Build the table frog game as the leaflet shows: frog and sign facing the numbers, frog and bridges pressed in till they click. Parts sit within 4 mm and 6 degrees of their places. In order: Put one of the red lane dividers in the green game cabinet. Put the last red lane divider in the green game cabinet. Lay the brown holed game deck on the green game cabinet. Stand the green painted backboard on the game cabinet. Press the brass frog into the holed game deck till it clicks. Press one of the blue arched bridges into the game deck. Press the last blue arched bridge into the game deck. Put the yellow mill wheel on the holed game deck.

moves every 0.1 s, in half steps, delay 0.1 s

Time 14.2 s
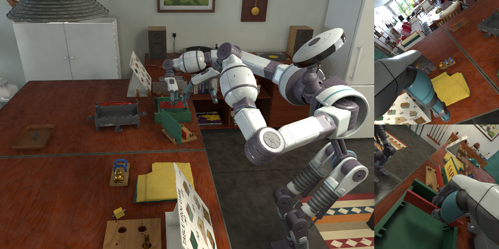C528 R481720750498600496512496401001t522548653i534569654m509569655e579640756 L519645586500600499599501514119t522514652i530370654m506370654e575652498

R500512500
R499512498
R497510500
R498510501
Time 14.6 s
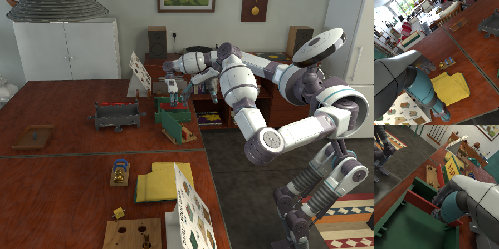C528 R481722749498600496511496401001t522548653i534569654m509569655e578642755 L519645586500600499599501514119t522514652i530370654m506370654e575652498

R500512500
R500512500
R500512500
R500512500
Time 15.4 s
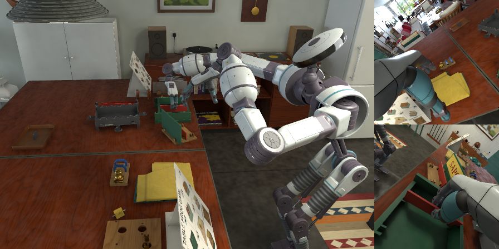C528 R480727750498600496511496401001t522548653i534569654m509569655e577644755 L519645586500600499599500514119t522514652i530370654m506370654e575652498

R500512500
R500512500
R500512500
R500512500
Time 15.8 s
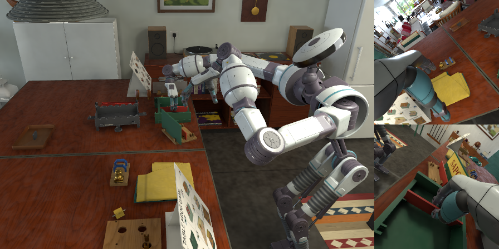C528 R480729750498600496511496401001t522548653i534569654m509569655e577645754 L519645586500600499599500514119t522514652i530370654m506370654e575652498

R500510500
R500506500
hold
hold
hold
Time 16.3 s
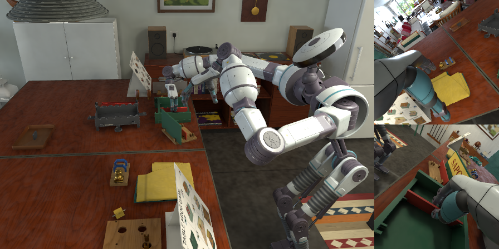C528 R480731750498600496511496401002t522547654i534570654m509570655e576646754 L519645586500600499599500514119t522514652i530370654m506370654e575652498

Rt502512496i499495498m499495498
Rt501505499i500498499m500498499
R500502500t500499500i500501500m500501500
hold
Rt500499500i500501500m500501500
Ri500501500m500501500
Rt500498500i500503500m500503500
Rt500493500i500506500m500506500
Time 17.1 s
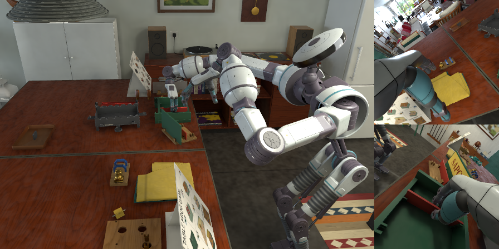C528 R480731750498600496511496401005t522546654i534571654m509571655e576646754 L519645586500600499599500514119t522514652i530370654m506370654e575652498

Rt500492499i500506500
Rt500495499
Rt500498500i499501500
hold
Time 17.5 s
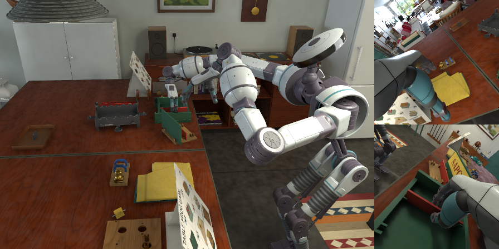C528 R480731750498600496511496401019t521538653i534578654m509577655e576646754 L519645586500600499599500514119t522514652i530370654m506370654e575652498

hold
R500488500
R500474500
R500456500
R500448500
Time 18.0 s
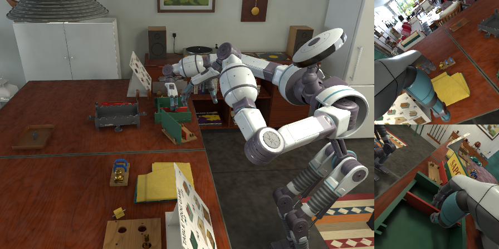C528 R480729750498600496511496401018t521538653i533577654m509577655e577645754 L519645587500600499599500514119t522514652i530370654m506370654e575652498

R502452499
R500464500
R501482502
R498494501
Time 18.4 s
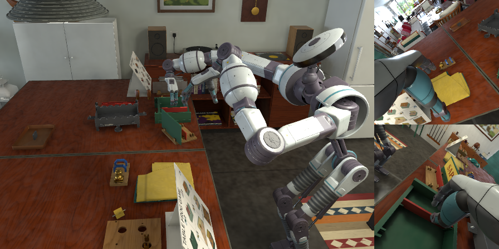C528 R480720749498600496512496401018t521538653i533577654m509577655e579641756 L520645586500600499599500514119t522514652i530370654m506370654e575652498

hold
hold
R505488488499506498500i500501500m500501499
R509476474497516500500t500496499i500504500m500505499
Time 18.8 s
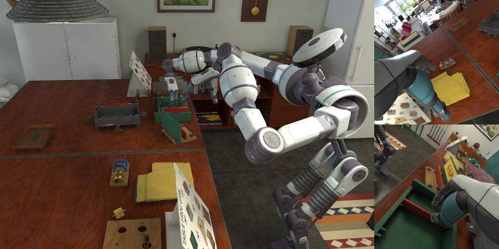C528 R480719750498600496511496401018t521538653i533577654m509577655e579641756 L519645586500600499599500514119t522514652i530370654m506370654e575652498

R518468450494528500500t500493500i500508500m500508500
R525468428490542501500t500490500i500510500m500510500
R531468405486554502500t500489500i500511500m500511500e605478570
R538470391483564504500
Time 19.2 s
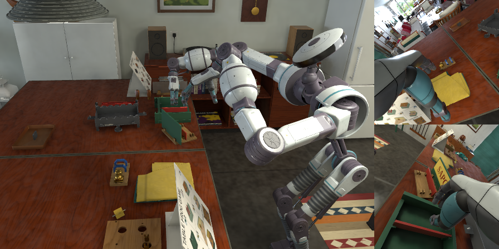C528 R483714740498600493493493400032t521532653i533585654m509585654e589636764 L519645586500600499599500514119t522514652i530370654m506370654e575652498

R542472383481566506500t500495500
R542474383482564507500
R533478398484556509500
R528484416487546509500
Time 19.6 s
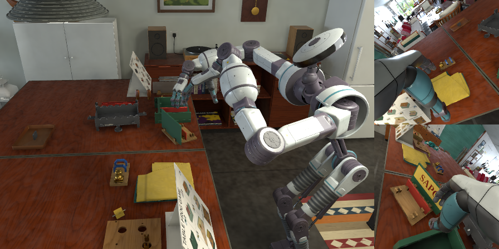C528 R492707715489598486447482417048t521524653i533592654m509592654e612636777 L520645587500600499599500514119t522514652i530370654m506370654e575652498

R525490428489540509500
R522492434491536508500
R520494443492530507500
R518496450495526507500
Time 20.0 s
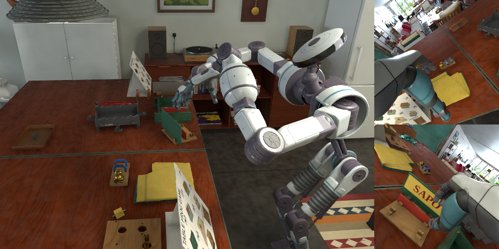C528 R496705701480597483427474436048t521524653i533592654m509592654e622638781 L519645586500600499599500514119t522514652i530370654m506370654e575652498

R516500454497524505500
R515504459497522505500
R510512465497520505500
R507514478497512503500
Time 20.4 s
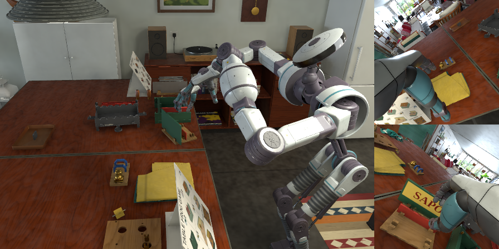C528 R500705692474595485419470450048t521524653i533592654m509592654e623636782 L519645586500600499599500514119t522514652i530370654m506370654e575652498

L500500500
hold
hold
R495514497t500502500
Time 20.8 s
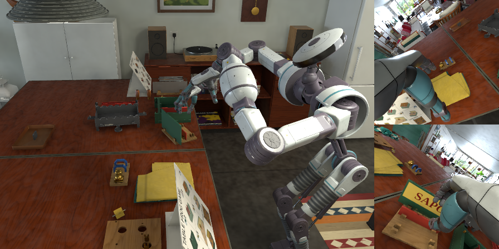C528 R500707690473595485417469453048t521524653i533592654m509592654e623636781 L519645586500600499599500514119t522514652i530370654m506370654e575652498

R489530493t500506500i500496500m500496500
R482552492t500506500
R479562491t500505500i500496500m500496500
R479568491501502502500t500504500i500496500m500496500
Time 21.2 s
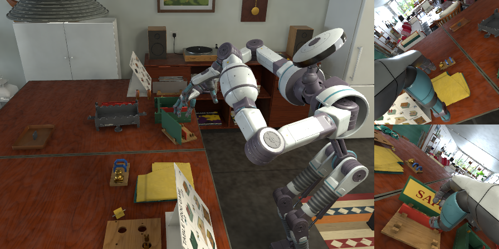C528 R498714689473595485417469453039t521529653i533589654m509589654e619635780 L520645586500600499599501514119t522514652i530370654m506370654e575652498

R481564493t500504500i500496500m500496500
R482562492t500504500i500496500m500496500
R484558493t500504500i500496500m500496500
R486550493t500504500i500496500m500496500
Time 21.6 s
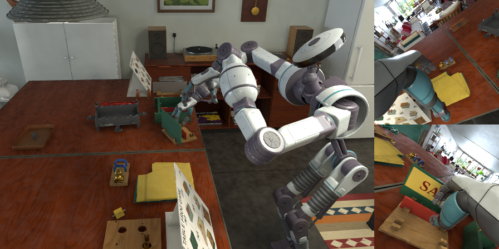C528 R494727687473595485417469453030t522533653i533584654m509584654e610637777 L520645586500600499599501514119t522514652i530370654m506370654e575652498

R490536495t500504500i500496500m500496500
R495520497t500504500i500496500m500496500
Rt500504500i500496500m500496500
Rt500504500i500496500m500496500
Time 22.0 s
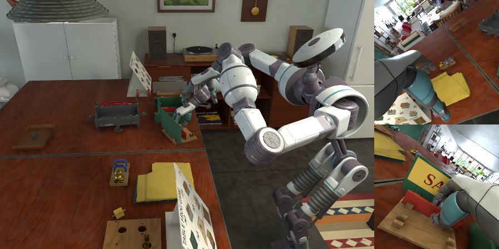C528 R492734686473595485417469453020t522538653i533579654m509579654e606641775 L519645586500600499599500514119t522514652i530370654m506370654e575652498

Rt500504500i500496500m500495500
Rt500504500i500496500m500495500
Rt499504500i500495500m500495500
Rt499505500i500495500m500495500
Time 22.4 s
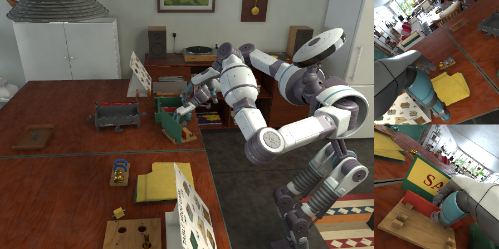C528 R492734686473595485417469453010t522543653i533574655m509573654e606641775 L519645586500600499599500514119t522514652i530370654m506370654e575652498

Rt500505500i500495500m500495500
Rt500500499i500495500m500498500
Rt500503499i500499500
Rt501509497i499498498m499497498
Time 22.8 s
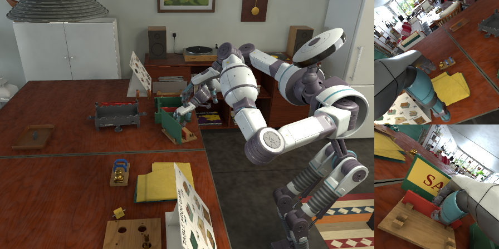C528 R492734686473595485417469453005t521544654i534569655m509570655e606641775 L520645586500600499599500514119t522514652i530370654m506370654e575652498

Rt501515496i499496498m499495498
Rt502515495i499494498m499494497
Ri499494498
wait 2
Rt503513496m500494497
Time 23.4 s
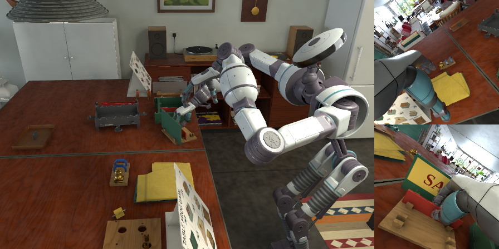C528 R492734686473595485417469453002t521547653i533569654m509569654e606641775 L519645586500600499599500514119t522514652i530370654m506370654e575652498

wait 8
R500484500
R501466502
R508442503
R519432507
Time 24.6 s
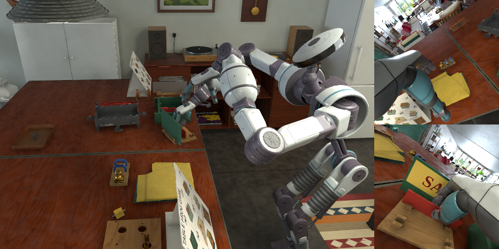C528 R492731686473595485417469453002t522547653i533569654m509569654e607639775 L519645586500600499599500514119t522514652i530370654m506370654e575652498

R525426510e548476519
R527430513
R523444512
R516462507
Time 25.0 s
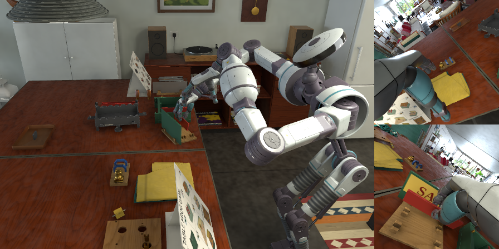C528 R496716688472595485417468453001t522547653i533569654m509569654e616635779 L520645586500600499599500514119t522514652i530370654m506370654e575652498

R505482503
hold
hold
hold
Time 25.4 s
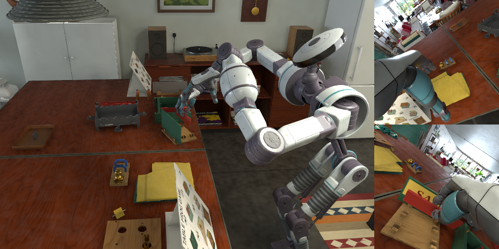C528 R498711689472595485417469453001t522547653i533569654m509569654e619635780 L520645586500600499599500514119t522514652i530370654m506370654e575652498

R499484508499506498500
R497466521499514498500
R493448541500528497500
R488442560502542496500
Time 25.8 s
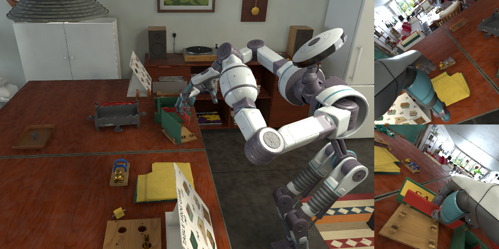C528 R498709690473595486416469456001t522547653i533569654m509569654e621635781 L519645586500600499599500514119t522514652i530370654m506370654e575652498

R481434579502558496500
R477432593502568496500
R475436600503572495500
R474446602503572495500
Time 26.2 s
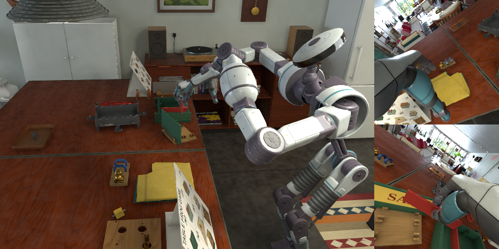C528 R495696707472596496404472491001t522547653i533569654m509569654e625638783 L520645586500600499599500514119t522514652i530370654m506370654e575652498

R474462602502574493500
R474478602500574494500
R475498603500574494500
R474516604502574496500e443452467
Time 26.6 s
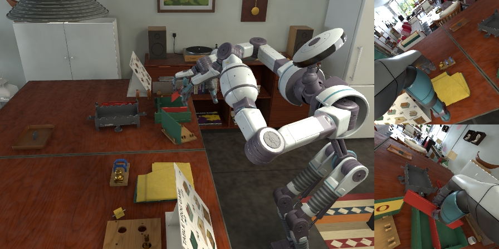C528 R490688728478597508411477539001t522547653i533569654m509569654e621630780 L520645586500600499599501514119t522514652i530370654m506370654e575652498

R474536604502574496500e433460462
R474552604499574496500
R474564604499572496500
R475572600499570496500
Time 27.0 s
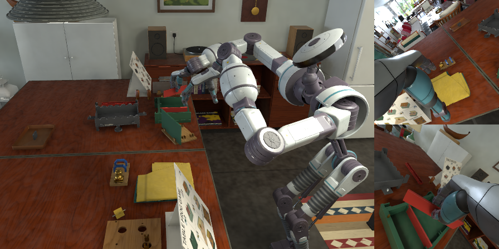C528 R485694749487598514441481578001t522547653i533569654m509569654e609622773 L520645586500600499599501514119t522514652i530370654m506370654e575652498

R479572589500562497500
R482566574500552500500
R488554550500536500500
R493542529502520499500
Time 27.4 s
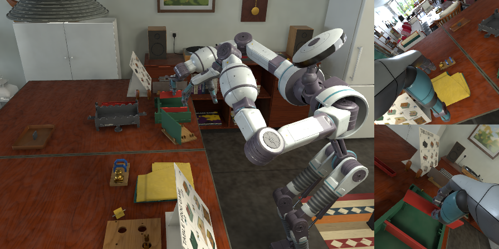C528 R480708767496599515479484597001t522547653i533569654m509569654e594621764 L519645586500600499599501514119t522514652i530370654m506370654e575652498

R498522513503508500500
hold
hold
hold
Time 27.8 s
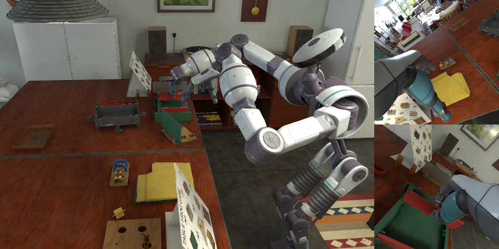C528 R479714771497599516488484598001t522547653i533569654m509569654e590623761 L519645586500600499599501514119t522514652i530370654m506370654e575652498

R500502500
R502506499
R503510500
R503510500497498500500
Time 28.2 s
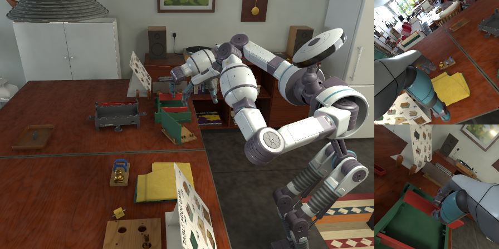C528 R479714771497599516488484598001t522547653i533569654m509569654e589623761 L519645586500600499599500514119t522514652i530370654m506370654e575652498

R504510502
R503510500
R503512500
R502512499
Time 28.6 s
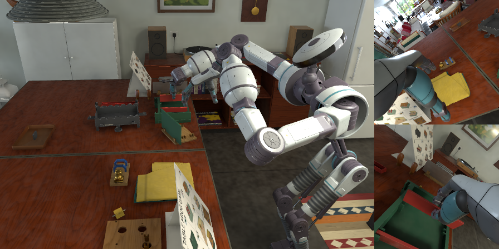C528 R480716771497599515487485598001t522547653i533569654m509569654e590624762 L520645586500600499599501514119t522514652i530370654m506370654e575652498

R500512500
R500510500
R500510500
R500512500
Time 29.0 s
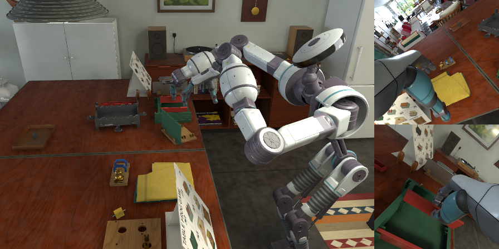C528 R480719771497599515487485598001t522547653i533569654m509569654e589625762 L519645586500600499599500514119t522514652i530370654m506370654e575652498

R500512500
R500512500
R500510500
R500510500
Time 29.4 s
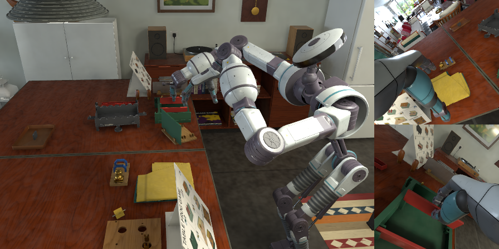C528 R480721771497599515487485598001t522547653i533569654m509569654e589625761 L519645586500600499599501514119t522514652i530370654m506370654e575652498

R500510500
R500512500
R497512500
R497512500
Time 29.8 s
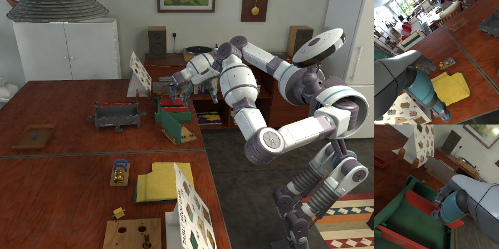C528 R480723771497599515487485598001t522547653i533569654m509569654e588626761 L519645586500600499599501514119t522514652i530370654m506370654e575652498

R500512500
R502512499
R500510500
R500510500
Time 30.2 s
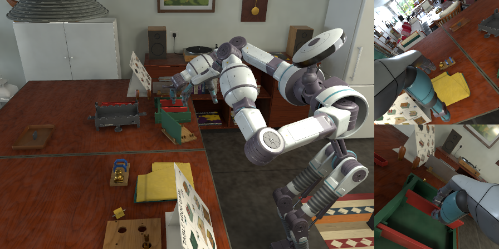C528 R480726771497599515487485598001t522547653i533569654m509569654e587627760 L519645586500600499599500514119t522514652i530370654m506370654e575652498

R500510500
R500512500
R500512500
R501512502
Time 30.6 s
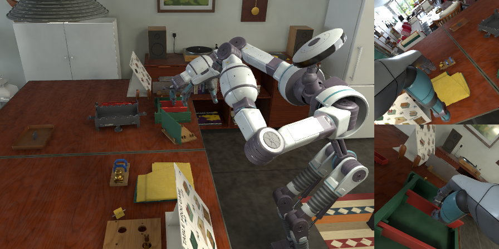C528 R480728771497599515487485598001t522547653i533569654m509569654e586628760 L519645586500600499599501514119t522514652i530370654m506370654e575652498

R500512500
R500512500
R500510500
hold
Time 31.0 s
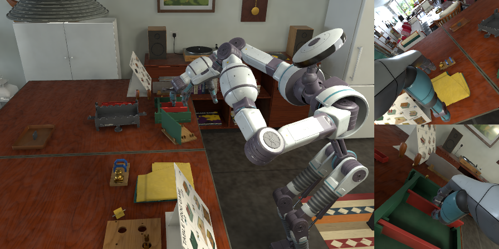C528 R480731771497599515487485598001t522547653i533569654m509569654e586629760 L519645586500600499599501514119t522514652i530370654m506370654e575652498

hold
Rt502510497i499496498m500496498
R500502500t501503499i500499499m500499499
Rt500499500i500501500m500501500
R500502500
Rt500499500i500501500m500501500
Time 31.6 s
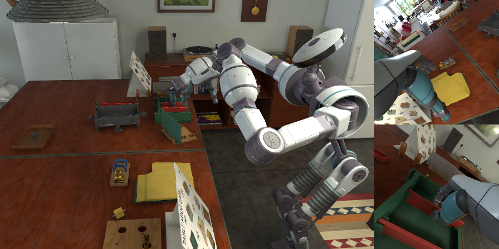C528 R480731771497599515487485598004t522546653i534570654m510570654e586629760 L520645586500600499599500514119t522514652i530370654m506370654e575652498

Rt500499500i500501500m500501500
Rt500497500i500503500m500503500
Rt500493500i500506500m500506500
Rt500495500
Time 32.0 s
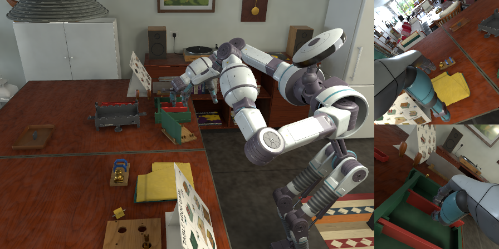C528 R480732771497599515487485598008t522543653i534572654m509572654e586629760 L519645586500600499599500514119t522514652i530370654m506370654e575652498

Rm500504501
R500498500
R500484500
R500468500
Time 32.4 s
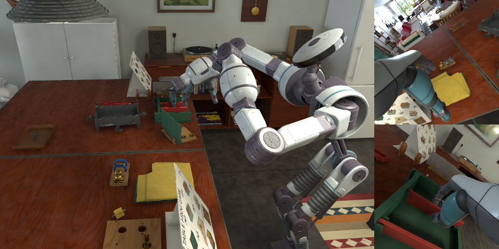C528 R480731771497599515487485598017t522539653i534577654m510577654e586629760 L519645586500600499599500514119t522514652i530370654m506370654e575652498

R500444500
R502426499
R500406500
R500398500e526474512
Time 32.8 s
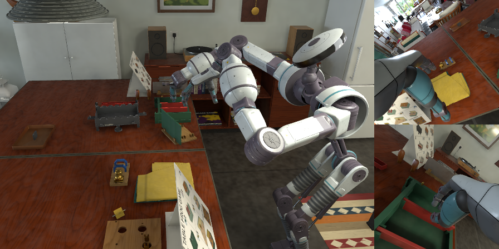C528 R480719771497599515487485598017t522539653i534577654m510577655e589625761 L519645586500600499599500514119t522514652i530370654m506370654e575652498

R500404500
R500418500
R499440498
R499458498
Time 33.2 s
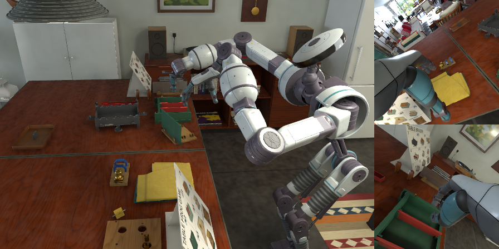C528 R480700771497599515487485598017t522539653i534577654m510577655e594620763 L520645586500600499599500514119t522514652i530370654m506370654e575652498

R499480498
hold
hold
hold
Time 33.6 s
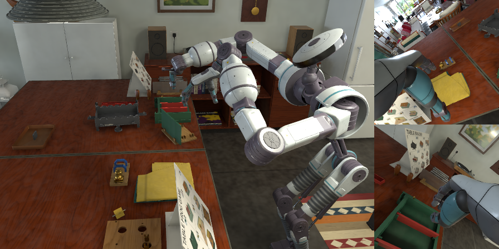C528 R480696771497599515487485598017t522539653i534577654m510577655e594618763 L519645586500600499599500514119t522514652i530370654m506370654e575652498

Rt500499500i500501501
Rt499490502i501514502m500506501
Rt497463502i501542498m500528501
Rt497439493i500564487m499558492
Rt500433478i496563477m497568480
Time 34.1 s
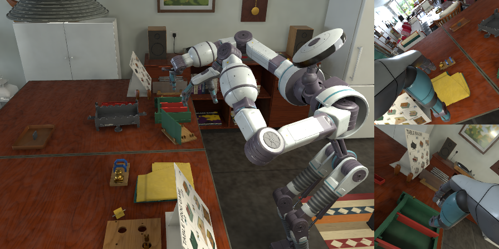C528 R480696771497599515487485598063t520517656i535605655m510595656e594618763 L520645586500600499599501514119t522514652i530370654m506370654e575652498

Rt499452477i495538481m496554477
Rt500476483i496519486m497528483
Rt502492493
Rt502497496
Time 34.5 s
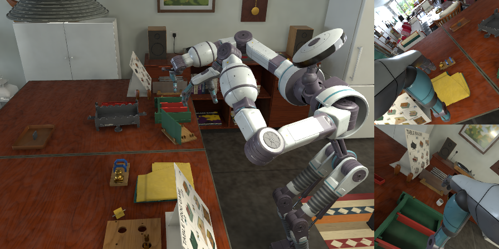C528 R480696771497599515487485598119t519458633i530657632m506659633e594618763 L519645586500600499599500514119t522514652i530370654m506370654e575652498

hold
Ri500501500
B501500501
B503500507
B506500516
B510500527
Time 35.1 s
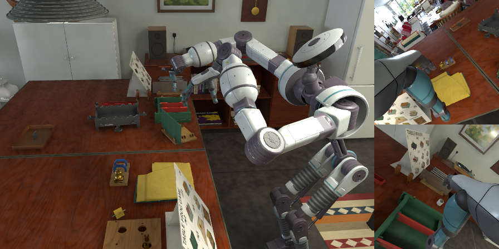C528 R479696770497599515487485598119t521456630i530660631m506660631e593618763 L520645586500600499599501515119t522514652i530370654m506370654e575652497

L496502495502500499500 B515499537
B519499547
B522500555
B524500563
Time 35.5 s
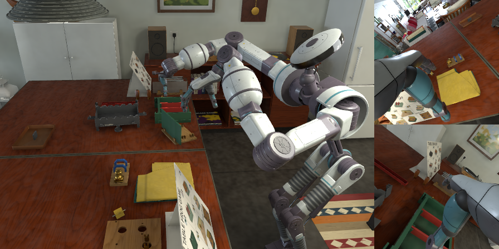C528 R460696748495599514477485596119t521456630i530660631m506660631e574618752 L518645569500600499597500525119t522514652i530370654m506370654e582652486

B527500569
B529501575
B531501579
R499500498 B532501583
